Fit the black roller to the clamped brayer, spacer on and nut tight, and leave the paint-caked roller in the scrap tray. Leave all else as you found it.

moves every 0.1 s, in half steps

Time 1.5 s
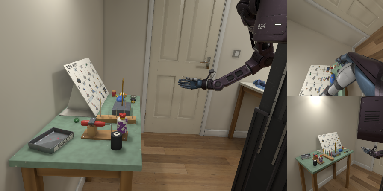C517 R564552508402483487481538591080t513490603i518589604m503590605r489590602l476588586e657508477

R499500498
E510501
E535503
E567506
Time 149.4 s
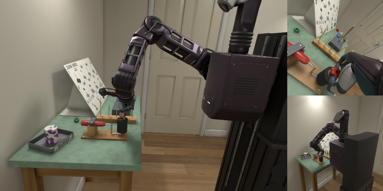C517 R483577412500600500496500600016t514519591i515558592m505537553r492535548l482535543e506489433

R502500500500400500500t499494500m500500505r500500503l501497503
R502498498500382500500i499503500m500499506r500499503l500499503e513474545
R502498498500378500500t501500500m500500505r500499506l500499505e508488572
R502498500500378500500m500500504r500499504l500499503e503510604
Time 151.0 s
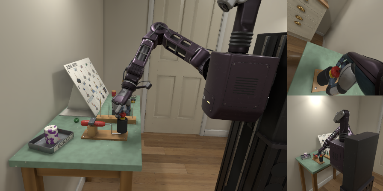C517 R482577412500600500452500412022t514515591i513563592m505536563r492534555l482533550e517489476

R500500498500468500500
R502500500500466500500
R500500500500450500500
R502498498500424500500
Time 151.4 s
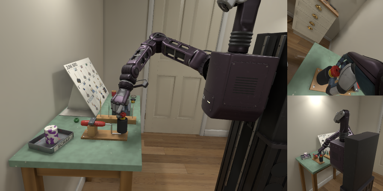C517 R482577412500600500474500404022t514515591i513563592m505536563r492534555l482533550e517502485

R502500498500402500500e475586495
R502498498500388500500
R502500496500390502500
R504500496500404500500e459526442
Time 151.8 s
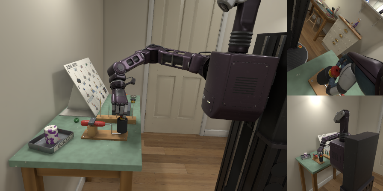C517 R482577412500600500539500408022t514515591i513563592m505536563r492534555l482533550e512516481

R504500498500430500500
R502498498500460500500
hold
hold
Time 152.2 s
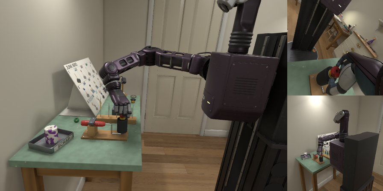C517 R482577412500600499567499425022t514515591i513563592m505536563r492534555l482533550e508518475

hold
R502500498t500505500i501495500
R502500498502502500500
R502500498500504500500i501495500
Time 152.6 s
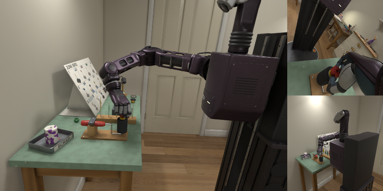C517 R482577412500600500566500425016t514519591i514560592m505536563r492534555l482533550e508518474

R502500498500504500500t500503500i500495500
R502500500500506500500i500500499
R502500500500512500500
R500498500500530500500t500499499i501497499
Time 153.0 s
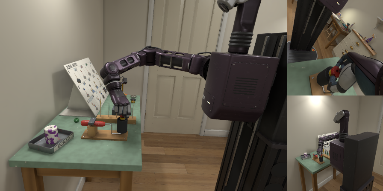C517 R482577412500600500562500421014t514521591i514559591m505536563r492534555l482533550e508518475

R500498498500552502500t500503498i501492498m500500498r500500498l500500499
R500498500500580502500t501507497i502488496m500500497l501500498e534476549
R500500500500600502500t501508497r500500497
R500498502500608500500t501509497i501489496m500500497l501500498e541438542
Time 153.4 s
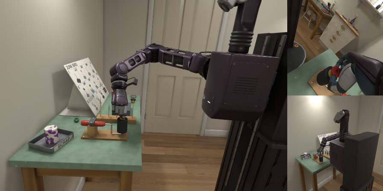C517 R482577412500600501514501401012t514522590i515557591m505536560r492534553l483533548e514514483

R498498500500606500500i501489496m500500497r500500498l500500498
R498498500498588500500r500500498l500500498
R500498498498564500500t501507498m500500497r500500498l500500498
R498500500498546500500r500500498
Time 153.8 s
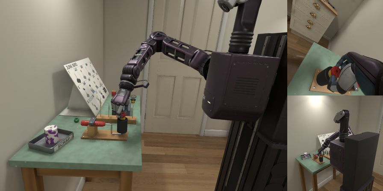C517 R482577412500600500463500407012t514522590i514556591m505537556r492534551l482533546e517499483

R500500502500538500500e498422448
R502500502500536500500t500508497m500500498r500500498l500501498e502464478
R502500500500536500500
R502500502500544500500
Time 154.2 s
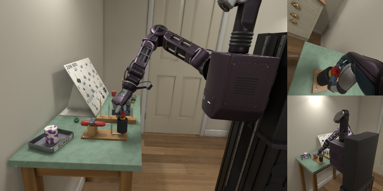C517 R483577412500600500442500418012t514522590i514557591m505537554r492534549l482534544e518492479

R502500502500570500500m500501499r499501499l500501499
R500500502500598500500
R500498502500616502500
R500500502500620502500e454526447
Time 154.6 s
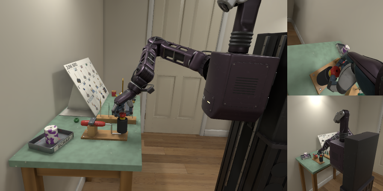C517 R482577412501600500406501466012t515522590i514557592m505538553r491535548l482535543e516505483

R502500500500620500500r500501499e447478405
R502500500500620500500e452434373
R502500500502620500500e463414349
R502500502502620500500e481414343
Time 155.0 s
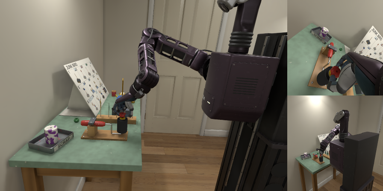C517 R482577412501600499409501541012t515522590i514556591m505538553r491535547l482535543e507497463

R502500502502620500500e494432354
R502500502502620500500e504452371
R502500502502618500500e503480399
R502500502500616500500
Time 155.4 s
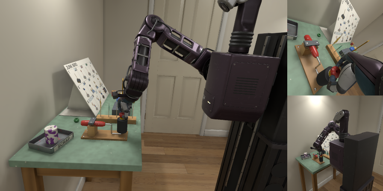C517 R483577412500600500463500593012t515521590i514556591m505538553r491535547l482535543e507487438

R502500500500600500500e492518463
R504500500498576500500e495514476
R504500500498544500500
hold
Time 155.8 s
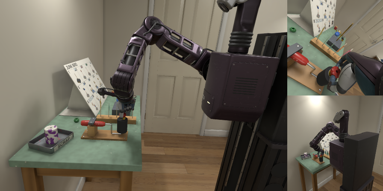C517 R483577412499600500507500600012t515521590i514556591m505538553r491535547l482535543e506489432

hold
Rt499508497r500501500
R502500502500496498500t499504498i501495498
R502500502500492498500t500499500i500500501r500499500
R504500502500478500500t500498500i500502500r500499500
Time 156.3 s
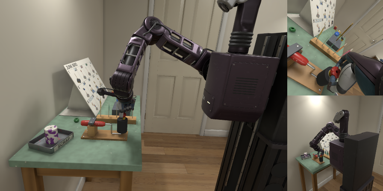C517 R483577412500600501506499600014t515520591i514557592m505538553r492535547l482535543e506490432

R504500502498460500500t500496500i500504500e502492514
R502502500498428500500t499494499i499507499m500499503r500500501l500500501
R500500500498398500500t498494500m500500505r500500503l500499503
R502500498500380500500t499497500m500500505r500499503l501498504e513474545
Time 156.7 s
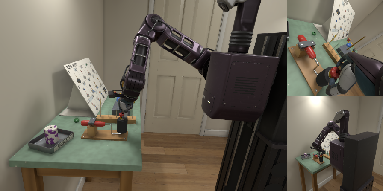C517 R482577413500600500457500590024t514514591i513563591m505537557r492535549l482534545e507487435

R502498498500378500500t500501500i500501500m500500505r500499506l500499504e510488571
R502500498500378500500t500502500m500499504r500499504e503512602
R500500500500380500500m500500503r500500504l500500503e507522618
R502500498498380500500m500500502l500500501e515536635
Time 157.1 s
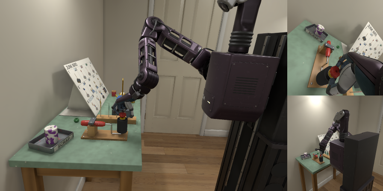C517 R482577413500600500406500534022t513515591i514564591m505537561r492534554l482533549e508487451

R502500498498378500500l500500501e527558652
R502498498498378500500l500500501e538580661
R500500502500378500500e548584644
R498500502500378500500l501500501
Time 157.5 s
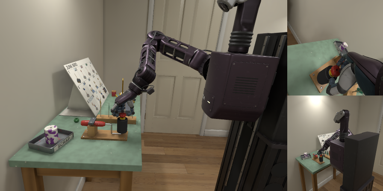C517 R483577413501600501410501456022t513516591i514564591m505537562r492534555l482533550e514499478

R500500498498382500500
R498496496496410500500
R497498494496440500500
R498498498498462500500e496452460
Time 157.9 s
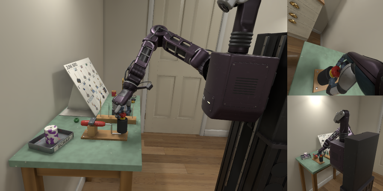C517 R483577412501600500446500416022t513516591i514564591m505537562r492534555l482533550e518492479

R496498500500470502500e496482482
R496498498500470502500
R500500498500468502500
R502500498500464500500
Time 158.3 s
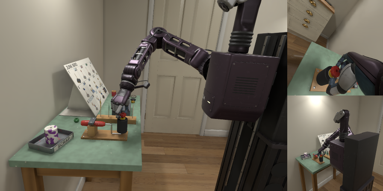C517 R482577412500600500464500407022t513516591i514564591m505537562r492534555l482533550e517494480

R502500498500446500500e502606550
R502500498502422500500
R502500500500400500500
R502498498500388500500
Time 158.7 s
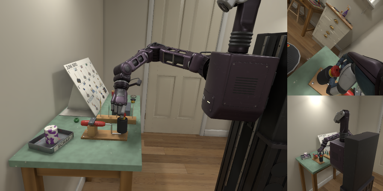C517 R482577412500600500514500401022t513515591i514564591m505537562r492534555l482533550e516513486

R502500496498388500500e456542445
R502500496500404500500e459516440
R502500498500432500500
R504500498502464500500
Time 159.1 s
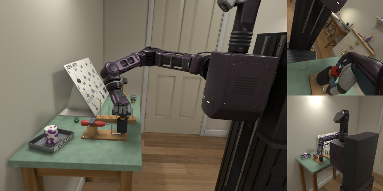C517 R482577412500600499564499424022t513515591i514564591m505537562r492534555l482533550e509518476

hold
hold
hold
R500498498t501505500i501495500
R500498496500502502500
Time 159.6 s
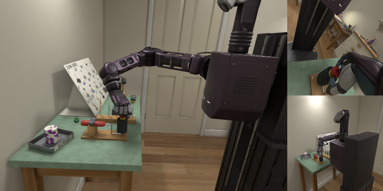C517 R482577412500600500566500425021t513516591i514563591m505537562r492534555l482533550e508518475

Ri500495500
R502498498500504500500t500502500i500495500
R502498498500508500500i499500500
R502498498500514500500i500501500
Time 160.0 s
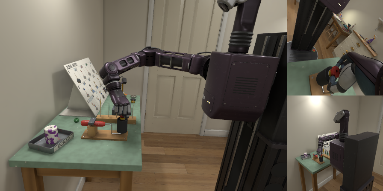C517 R482577412500600500564500423014t514520591i514558592m505537562r492534555l482533550e508518475

R500498498500530500500t500501499i501496499l500500499e512486519
R500500500500550500500t500505498i501492497m500500497r500500498l500500498
R502500500500578500500t501508497i502489496
R500498500500600500500r500500497l501500498e540464552
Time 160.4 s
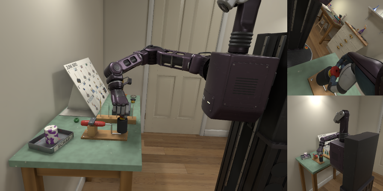C517 R482577412500600500539500408013t513521590i514557591m505537560r492534554l482533549e512516480

R500498500500608500500t502509497i502490496m500500497l501500498
R500498500500604502500r500500498
R502498500498588502500t501509497m500500497r500500498l500500498e519406490
R502498498498564500500i501489496m500500497r500500498l500500498
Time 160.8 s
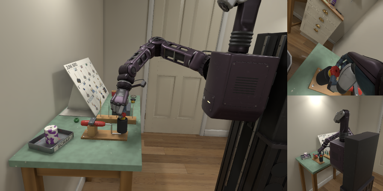C517 R482577412500600501475501403012t514522590i515556591m505537557r492534551l483533546e517503484

R502498498498546500500e500410448
R502498500500538498500m500500498r500500498l500500498e499432454
R504500500500536498500
R504500500500538498500
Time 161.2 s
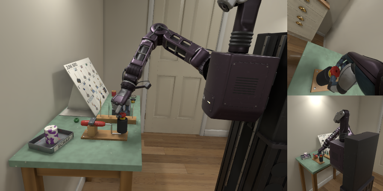C517 R482577412500600500450500414012t514522590i514556591m505537554r492534549l482533544e517490477

R502500500500550500500m500501499r500501499l500501499e505562546
R502500500502578500500
R500500500502604502500e481566508
R500498500500618502500m500500499r499501499l500501499
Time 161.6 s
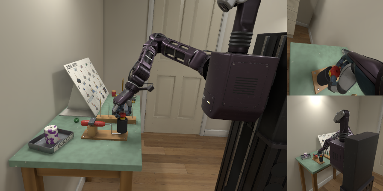C517 R482577412501600501417501444012t513522590i514556591m505538553r492535548l482534543e516502483

R502498500500620502500e453518439
R502500498500620500500e449478403
R504500498502620500500e454438370
R504500498502620500500e467418349
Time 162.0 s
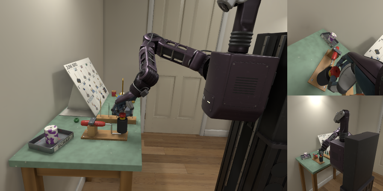C517 R482577412501600499402501518012t514522590i514556591m505538553r491535547l482535543e508500468

R502500500504620500500e487416343
R502500500504622500500e499430349
R502498500504622500500e504458373
R502500500502620500500e502486405
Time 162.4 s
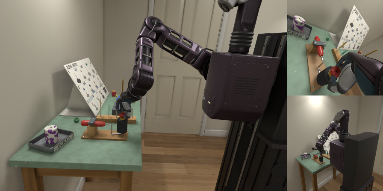C517 R483577412500600500441500581012t514522590i514556591m505538553r491535547l482535542e507487441

R502500498500614500500
R502500498500596498500e492520467
R502500498500572498500e494516479
R502500500500540498500
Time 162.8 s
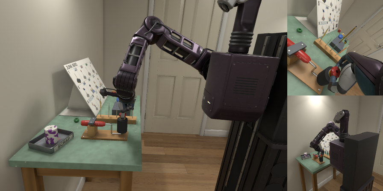C517 R482577412499600500501500600012t513522590i514556591m505538553r491535547l482535542e506489432

hold
hold
R502500500500498498500t502508497i501492497r500501499
R502500500500494498500t501503499i501496499r500501500
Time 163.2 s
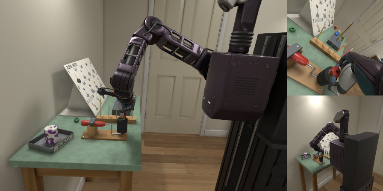C517 R483577412499600500507500600012t513522591i514556591m505538553r491535547l482535542e506489432

R502500500500480498500t500499500i500501500r500499500
R502500500500462498500t500497500i500502500r500499500e501494512
R502500500500432498500t499495501i499504500
R502500500500406498500t499494500i499506499m500499504r500500502l500498502
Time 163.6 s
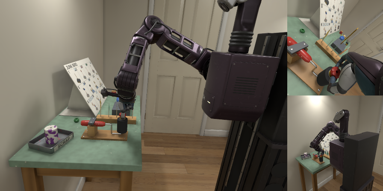C517 R482577412500600500484500599017t513518591i514559592m505538553r491535547l482535542e506488434

R504498500500392500500t499495499m500500505r500499505l500498504
R504498500500388500500t501499499i500503500m500500506r500499504l500499503e512482553
R502500498500388500500m500500505l501500505e503504586
R500500498500388500500m500500504r500500502e502524610
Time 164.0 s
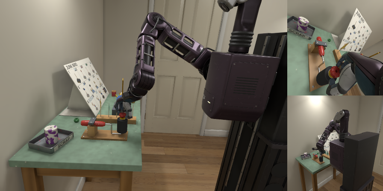C517 R483577412501600500423500564023t513515590i514564591m505537559r491534551l482533547e508485443

R500500498500388502500m500500503e508534624
R500498498498386502500r500500502e518552641
R502498498498386500500r500500502l500500501e529574654
R498498500498388500500e541584648
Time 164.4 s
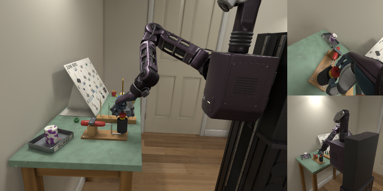C517 R483577412501600500400501496022t513515590i514564592m505537562r492534554l482533549e510493468

R498500502500390502500r500500502e545572618
R498500500500394502500r500500501e541544580
R500500498498410500500
R498500498498430500500
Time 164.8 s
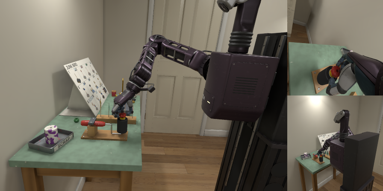C517 R483577412500600501425501434022t513515590i514564592m505537562r492534555l482533550e517502485

R498498498498444500500
R500498498500448500500e497452470
R498498498500450500500e496476484
R498498498500450500500e497532512
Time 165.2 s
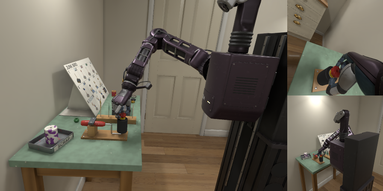C517 R482577412500600501452501412022t514515590i514564592m505537562r492534555l482533550e518495481

R500500498500450500500e500578536
R502500498500448500500
R502500500500446500500
R502498496500440500500
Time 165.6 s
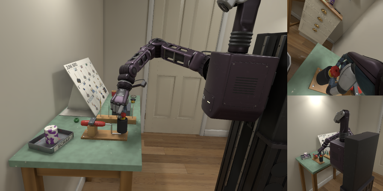C517 R482577412500600500483501401022t514515590i514564592m505537562r492534555l482533550e517508486

R502500498498442500500
R502500498498458500500
R502500498
hold
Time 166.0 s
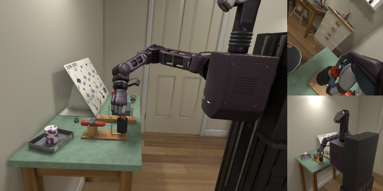C517 R482577412501600499511499401022t513515590i514564592m505537562r492534555l482533550e515515485

hold
Rt500501500i500499500
Rt500505500i500495500
R502500500500502502500
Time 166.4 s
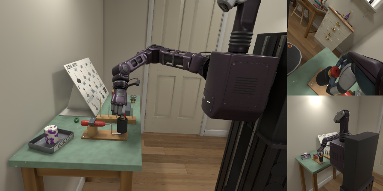C517 R482577412500600500511499401018t514518590i514561592m505537562r492534555l482533550e515515485

R502500500500504502500t501504500i501495500
R502500500502504500500i501495500
R502498498502506500500t500501500i500499500
R502498498500512500500t500497500i500499499
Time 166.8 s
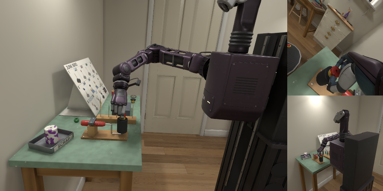C517 R482577412500600500507500400015t514520591i514558592m505537562r492534555l482533550e515514486

R502500500500530500500t500501499i501495498m500500499r500500499l500500499
R500500500500548500500t500506498i501491497m500500497r500500497l500500498
R500498498500554500500t501509497i502490496e513454505
R500498500500552500500m500500497l501500498e507436489
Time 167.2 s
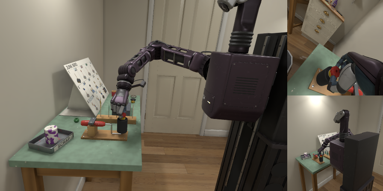C517 R482577412500600500479500402013t514521590i515556591m505537559r492534553l482533548e517510487

R500498500500550500500t501509497i502489496m500500497r500500498l501501498
R500498500500550500500r500500498
R504500500500552500500m500500497r500500498l500500498e501436470
R504500500500560500500r500500498l500500498
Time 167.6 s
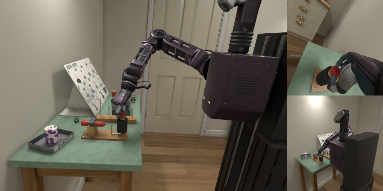C517 R482577412500600500449500414012t514522590i515556592m505537556r492534551l482534546e518497482

R504500500500570500500m500500498r500500498
R500500500500582500500m500500498r500501498l500500498e494560523
R500500500500598500500
R502500500500612500500e464534464
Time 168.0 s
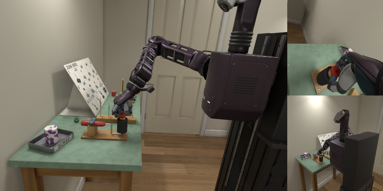C517 R482577412501600500411501454012t514522590i515556592m505537554r492535548l482534544e516504484

R502500500500622502500e450512431
R502500498500624500500m500501499r500501499l500501499e446468393
R502500498500608500500e457442382
R502498498502586502500e472434390
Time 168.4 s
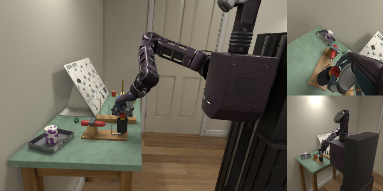C517 R482577412500600499403500525012t514522590i515556592m505538553r492535548l482535543e508501468

R502498500502552502500e488454427
hold
hold
hold
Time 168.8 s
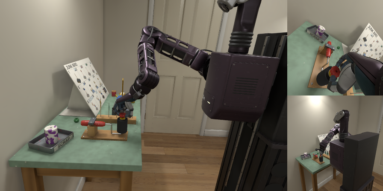C517 R483577412499600500408499540012t514522590i515556592m505538553r492535547l482535543e506495459

hold
R500500500500502498500t501511496i502487494e502494496
Rt502519492i503480489m500500501l500500501e501490492
R500500498500506500500t503522489i504477486e500484484
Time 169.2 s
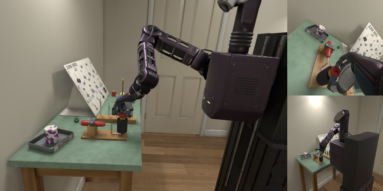C517 R482577412500600500409500541012t514522590i516555591m505538553r492535547l482535543e506494458

R502500498500510500500t503524488i504477485e500484480
R502500498500520500500t503524487i504477485l500500499e500480468
R502500498500528500500m500500499r500501499e501476458
R502498498500534500500
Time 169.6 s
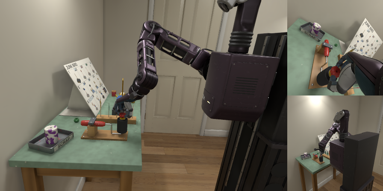C517 R482577412500600500415500553012t514522590i515555591m505538553r492536547l481535543e507491453

R502498500500534500500
R502498500500534500500e498492468
R502500500500534500500e502486460
R502500498502534500500
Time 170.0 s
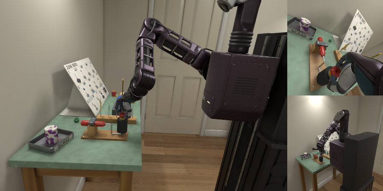C517 R483577412500600500429500571011t515523590i515555591m505538553r492536547l481535542e506489446

R502500498500534500500e502490466
R502500500500534500500e502488464
R500498500500534500500
R500500498500534500500
